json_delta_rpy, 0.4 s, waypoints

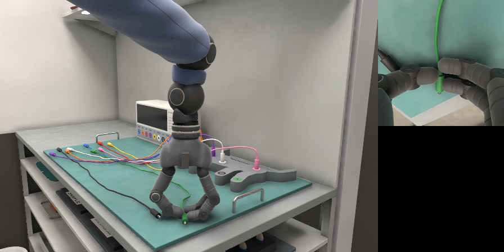R 800 -9 904, 0 -8 -100, 100 6 0, 1, tips 0 -15 157, 15 5 159, -15 13 160. Base. Camera 853 -629 1230, -7 98 -19, 100 7 0

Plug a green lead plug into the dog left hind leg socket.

{"arm": {"position": {"x": -0.3, "y": -0.9, "z": 0.7}, "rotation": {"roll": -0.2, "pitch": 0.0, "yaw": 0.1}, "grip": 0.00, "thumb": {"thumb_x": 0.0, "thumb_y": 17.9, "thumb_z": -11.0}, "index": {"index_x": 0.0, "index_y": -14.2, "index_z": -8.5}, "middle": {"middle_x": 0.0, "middle_y": -15.0, "middle_z": -9.0}}, "base": {"forward": 0.0, "left": -0.1, "turn_left": 0.0}}
